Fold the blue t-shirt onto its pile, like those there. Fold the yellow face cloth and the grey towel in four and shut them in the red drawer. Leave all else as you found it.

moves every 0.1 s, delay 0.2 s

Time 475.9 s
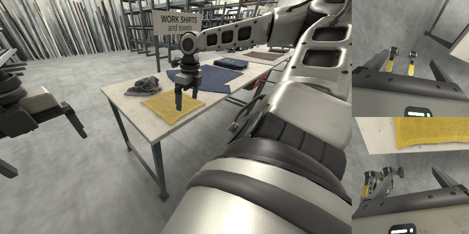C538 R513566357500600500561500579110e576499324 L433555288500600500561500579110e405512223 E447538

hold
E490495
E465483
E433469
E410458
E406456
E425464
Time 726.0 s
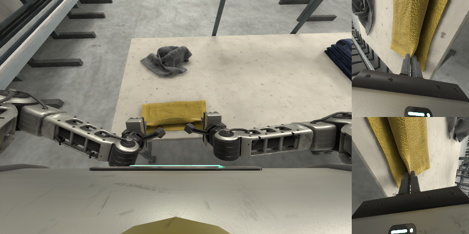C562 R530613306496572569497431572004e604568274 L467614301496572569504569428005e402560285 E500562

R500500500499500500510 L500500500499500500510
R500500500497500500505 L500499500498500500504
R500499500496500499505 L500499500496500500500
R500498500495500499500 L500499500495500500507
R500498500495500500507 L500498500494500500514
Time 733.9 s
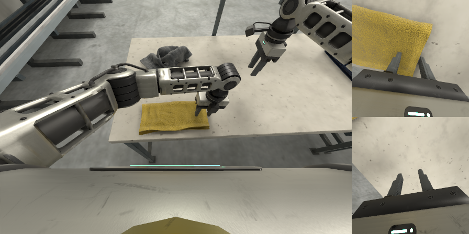C562 R583588353500600500509500600041e609540286 L530616314488599499599512505047e467556300 E500562

hold
L500501500500499500500
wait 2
L500501500
hold
L500502500
hold
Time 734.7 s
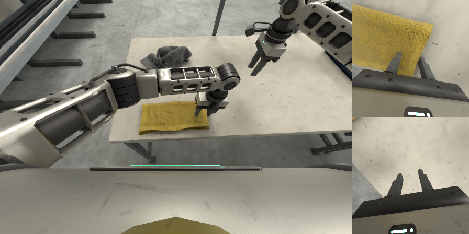C562 R583588353500600500509500600041e609540286 L531616314488599499599512506047e467556300 E500562

hold
L500501500
hold
L499502500
L499501500500500500495
L498501500
L498501500
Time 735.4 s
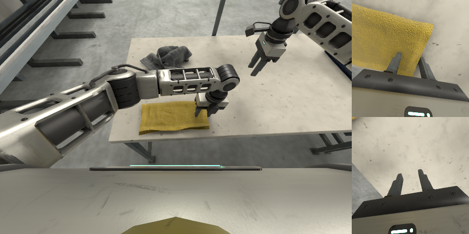C562 R583588353500600500509500600041e609540286 L530617314488599499599512505047e467556300 E500562

L498501500500500501500
L498501500500500501494
L498501500500500502500
L498501500
hold
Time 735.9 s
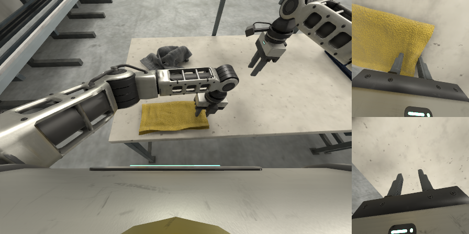C562 R583588353500600500509500600041e609540286 L529617314487599499599513506036e466556300 E500562

L498502500500500501496
L497502500500500502500
L498501500500500502497
hold
L499501500500500501497
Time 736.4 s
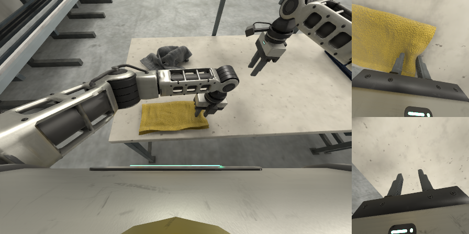C562 R583588353500600500509500600041e609540286 L529617314484599500599516505029e467556300 E500562

L498501500499500502500
L498501500499500502500
L498501500
L498501500500500502495
L497502500
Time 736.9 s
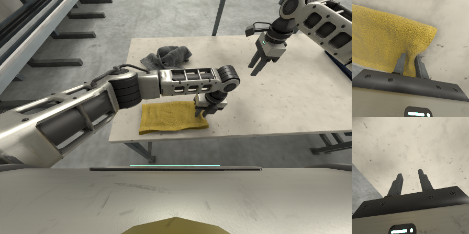C562 R583588353500600500509500600041e609540286 L528617314482598499598518505026e468556299 E500562

L498501500500500502500
hold
L498501500500500501490
L496501500500500500490
L496501500500500500493
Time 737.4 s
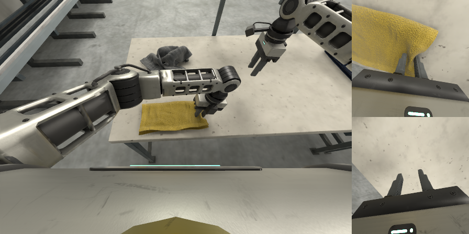C562 R583588353500600500509500600041e609540286 L527617314479598499598521505014e468556299 E500562

L498502500500500500493
L499502500500500500495
L499502500500500500495
L499502500500500500495
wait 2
L498499500
L496496500500500499500
L494493500500500498500
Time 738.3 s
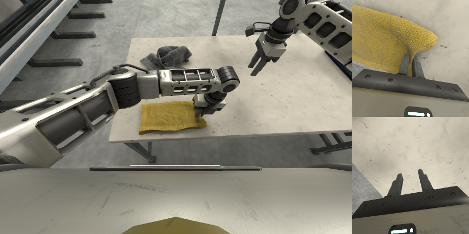C562 R583588353500600500509500600041e609540286 L526617314479598499598521505010e467556300 E500562

L494492500
L493492500499499499500
L494491500500500498500
L493490500500500496500
L492489500500500493500
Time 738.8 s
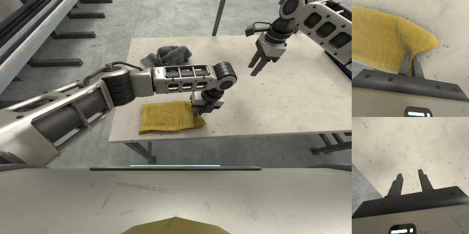C562 R583588353500600500509500600041e609540286 L523613313482598499598518506009e461556302 E500562

L491488500500500492500
L490487499500500492500
L490487498500500492500
L489487498501500491500
L488487498501500491500
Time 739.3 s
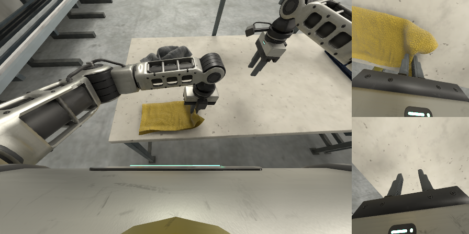C562 R583588353500600500509500600041e609540286 L519606313495600499600505505009e449556303 E500562

L487487499500500491500
L487489499500500492500
L488490499500500492500
L488490499500500490500
L488490499500500489500
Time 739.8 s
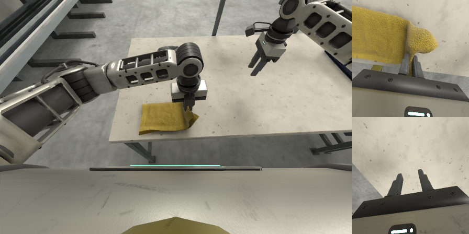C562 R583588353500600500509500600041e609540286 L511599312512599501599488505009e434557302 E500562

L487491498501500489500e469501491
L487491498501500489500
L487491499500500488500
L487492499500500488500
L487493499501500489500
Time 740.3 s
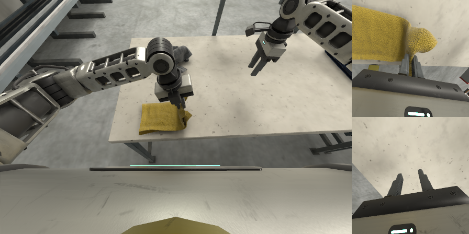C562 R583588353500600500509500600041e609540286 L505594311530595502595470505009e418558296 E500562

L487493499501500489500
L487495499500500489500
L488496498500500489500
L488498499501500488500
L488500499501500488500
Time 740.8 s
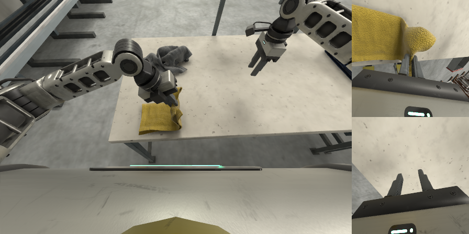C562 R583588353500600500509500600041e609540286 L498591311549587502587451505009e403559286 E500562

L488503499501500488500
L489504498500500488500
L489505498500500488500
L489506498500500488500
L489507499501500488500
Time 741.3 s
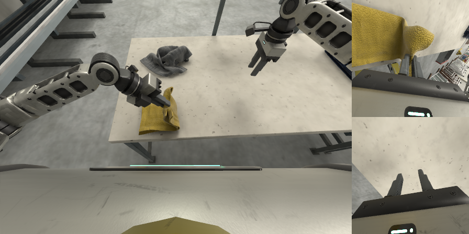C562 R583588353500600500509500600041e609540286 L492592310567574503574433504008e391560273 E500562

L489507499501500488500
L489507498501500488500
L490508498500500488500
L491507499500500488500
L491507500501500489500
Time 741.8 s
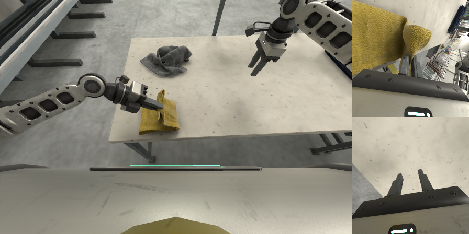C562 R583588353500600500509500600041e609540286 L486595309581558504558418503008e385561260 E500562

L492507499501500492500
L492507499501500496500
L492507499500500498500
L492508499500500498500
L492509499500500498500
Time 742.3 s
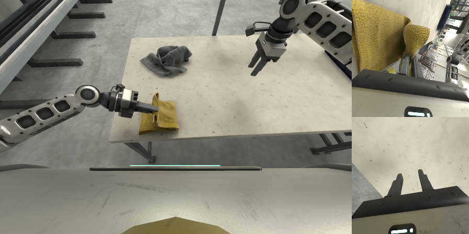C562 R583588353500600500509500600041e609540286 L482599309589546505546411503008e384562254 E500562

L493508499500500498500
L494508499500500498500
L494508499500500498500
L494509499500500498500
L495508499500500498500
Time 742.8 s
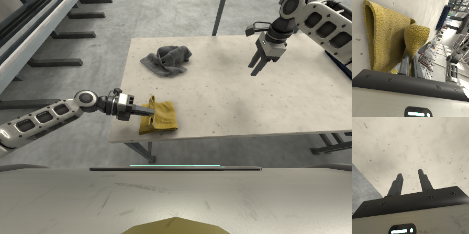C562 R583588353500600500509500600041e609540286 L478604308590543505542410503008e384563251 E500562

L498505499
hold
L500500500
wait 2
L496502500500500501500
L493505500500501502500
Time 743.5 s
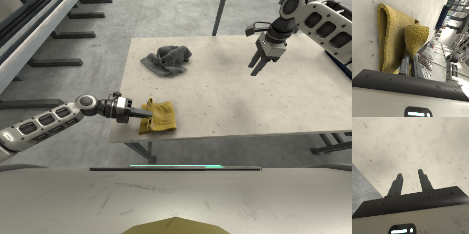C562 R583588353500600500509500600041e609540286 L476606308591541505541409503008e384564250 E500562

L492506501500501503500
L493505501500500504500
L493504500500500504500
L495503500500500503500
L496503500500500503500
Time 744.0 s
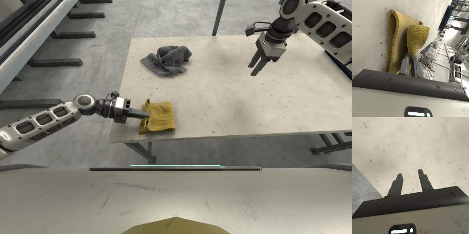C562 R583588353500600500509500600041e609540286 L472609308589546504546411503008e383562250 E500562

L498502500500500503500
L499501500e498495503
L500500500500500501505
hold
L500499500500500501505
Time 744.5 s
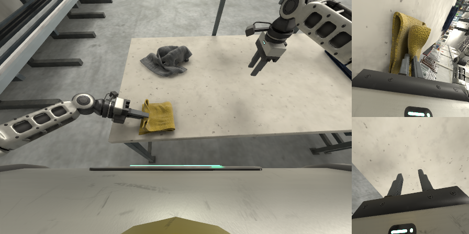C562 R583588353500600500509500600041e609540286 L471610308587549504549413503014e382561251 E500562

L500499500
L501498500500500501510
L501498500
L500498500500500501500
L498499500500500501500
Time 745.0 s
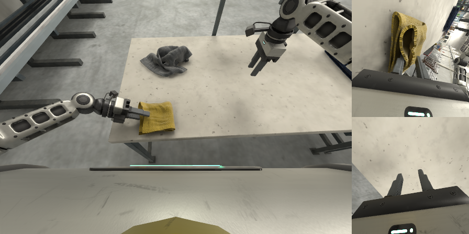C562 R583588353500600500509500600041e609540286 L471609308586551504551414503029e382560251 E500562

L496500500500500501500
L492500500500500501500
L489500499500500501500
L487500499500500501500
L485500499500501502500
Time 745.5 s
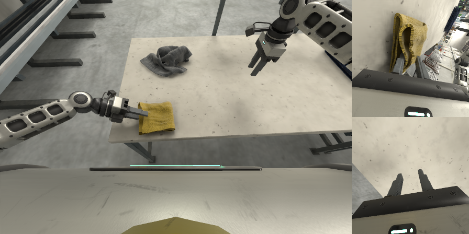C562 R583588353500600500509500600041e609540286 L468609308585552504552415503029e380558250 E500562

L484500499
L484501499500500501500
L484501499
L486500500500500501500
L489500500
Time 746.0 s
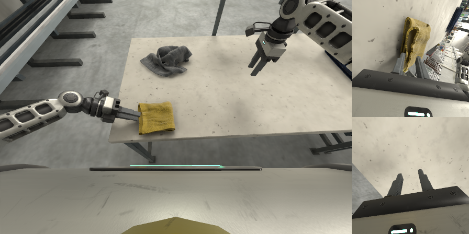C562 R583588353500600500509500600041e609540286 L460609308584554504554416502029e378554248 E500562

L491500500500500502500
L492499500500500505500
L493498501500500508500
L494496502500500510500
L495494502499500510500
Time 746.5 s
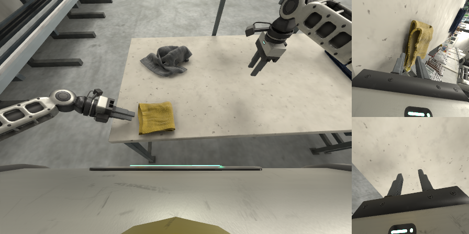C562 R583588353500600500509500600041e609540286 L455609308580560504560420502029e376550247 E500562

L495491503499500510500
L495489504500500510500
L495488504500500510500
L495487504499500510500
L496486505499500510500
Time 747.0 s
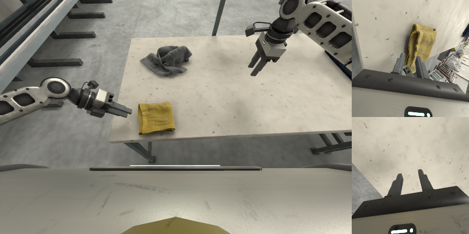C562 R583588353500600500509500600041e609540286 L452604309567574504574433503029e375546250 E500562

L498486505500500509500
L499491503500500506500
hold
L500500500
hold
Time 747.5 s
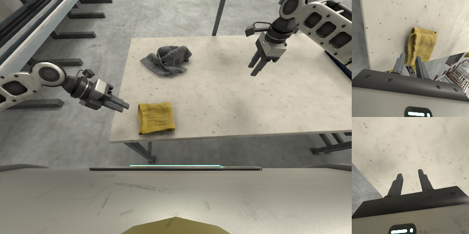C562 R583588353500600500509500600041e609540286 L451598311557582503582443504029e376545253 E500562

hold
B499500496
B499500490
B500500483
B501500476
R501500500 L500500501 B500500469
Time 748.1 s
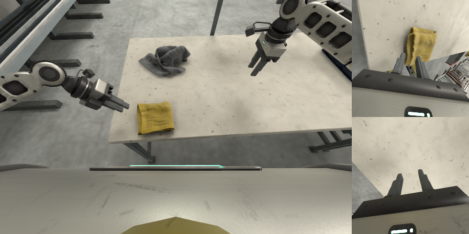C562 R583588353500600500509500600041e609540286 L451598311557582503582443504029e376545253 E500562

B500500462
B500500456
L501500500 B500500449
B500500444
R501500499 B500500439
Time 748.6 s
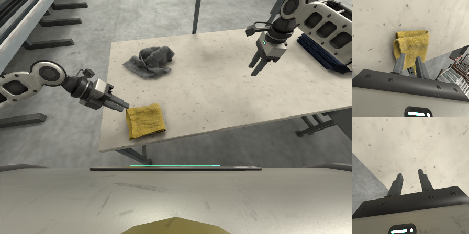C562 R583588353500600500509500600041e610540286 L451598311557582503582443504029e376545253 E500562

B500500434
B500500429
B500500425
L500500501 B500500422
B500500419
